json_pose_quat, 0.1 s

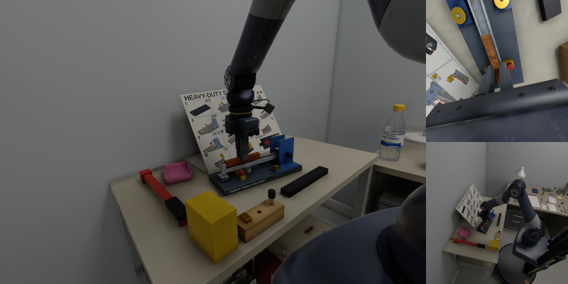R 522 7 85, 0 0 -100, -100 -7 0, 12. Camera 24 268 318, 90 -31 -31, -35 -93 -8
{"arm": {"position": [0.522, 0.007, 0.085], "rotation": [0.000, -0.732, 0.681, 0.000], "gripper": 0.012}}

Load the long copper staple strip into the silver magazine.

{"arm": {"position": [0.522, 0.007, 0.079], "gripper": 0.010}}
